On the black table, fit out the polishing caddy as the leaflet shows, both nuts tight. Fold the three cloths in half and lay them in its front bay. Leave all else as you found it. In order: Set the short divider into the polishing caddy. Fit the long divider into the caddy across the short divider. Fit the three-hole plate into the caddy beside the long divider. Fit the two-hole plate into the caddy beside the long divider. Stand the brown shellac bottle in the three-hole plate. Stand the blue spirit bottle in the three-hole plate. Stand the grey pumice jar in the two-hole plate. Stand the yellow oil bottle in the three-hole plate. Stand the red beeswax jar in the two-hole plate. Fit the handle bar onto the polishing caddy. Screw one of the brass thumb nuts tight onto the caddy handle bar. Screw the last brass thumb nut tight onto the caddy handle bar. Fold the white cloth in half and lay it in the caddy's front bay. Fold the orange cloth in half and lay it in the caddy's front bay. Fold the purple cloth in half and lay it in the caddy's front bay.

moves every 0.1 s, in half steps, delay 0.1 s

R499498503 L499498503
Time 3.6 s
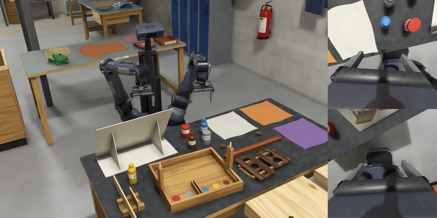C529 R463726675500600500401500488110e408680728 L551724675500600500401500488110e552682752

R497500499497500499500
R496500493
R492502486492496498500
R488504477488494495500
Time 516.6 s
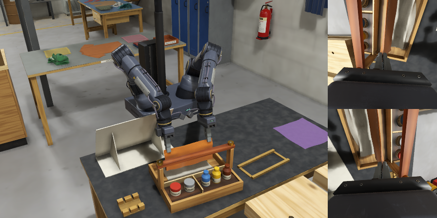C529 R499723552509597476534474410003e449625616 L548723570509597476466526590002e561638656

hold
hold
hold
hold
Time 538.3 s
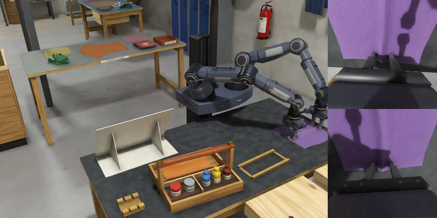C529 R677767635500600500543500410041e609669646 L724767658500600500456500590041e698654709

hold
R497504502500500500495 L497504502500500500490
L497504502500500500490
R496504500500500500496 L497504502500500500490
hold
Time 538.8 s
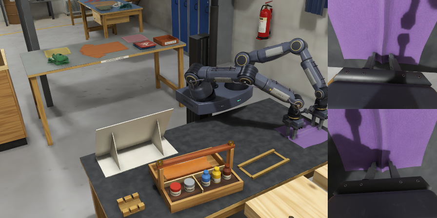C529 R677767635500600500543500410032e609669646 L724767658500600500456500590031e698654709

R496506500
hold
R496504500500500500495 L497504502500500500492
hold
R496506500500500500496
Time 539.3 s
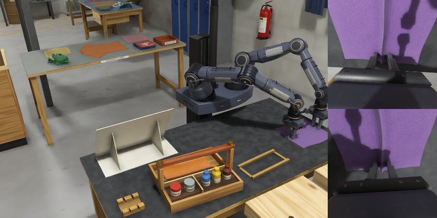C529 R677767635500600500544500410027e609669646 L724767658500600500456500590031e698654709

hold
hold
R496504500
hold
hold
R496506500
hold
hold
R496504500
L498506501
hold
R497506502 L497504502
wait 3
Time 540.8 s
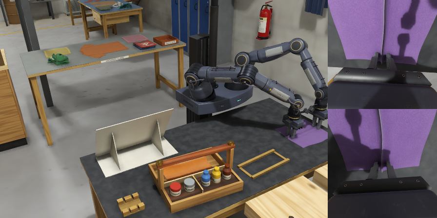C529 R677767635500600500544500410023e609669646 L724767658500600500456500590023e698654709

R496504500
hold
hold
R496506500
hold
hold
hold
R496504500
hold
hold
R496506500
hold
hold
L498506501
R496504500
L497504502
R496506500
hold
hold
hold
R496504500
hold
hold
R496506500
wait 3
R496504500 L498506501
hold
L497504502
R497506502
hold
R496506500500500500495 L497504502500500500490
hold
R496504500
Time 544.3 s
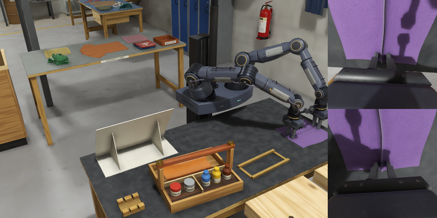C529 R677767635500600500544500410023e609669646 L724767658500600500456500590023e698654709

R496504500500500500495
hold
R497506502500500500497
hold
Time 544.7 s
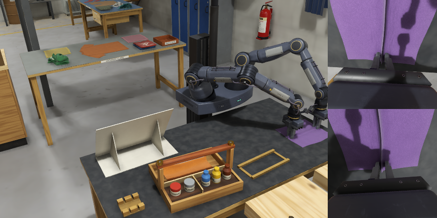C529 R677767635500600500544500410012e609669646 L724767658500600500456500590013e698654709

hold
R496504500500502500497 L498506501500500500493
R496504500500502500497 L498504501500500500493
R497506499500500500497
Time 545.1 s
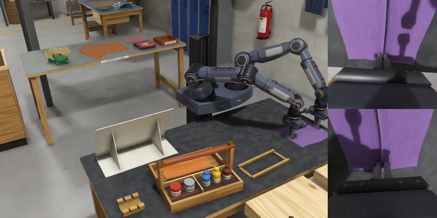C529 R677767635500600500543500410009e609669646 L724767658501600500456500590003e698654709

hold
hold
L497506502500500500495
R496504500500500500497
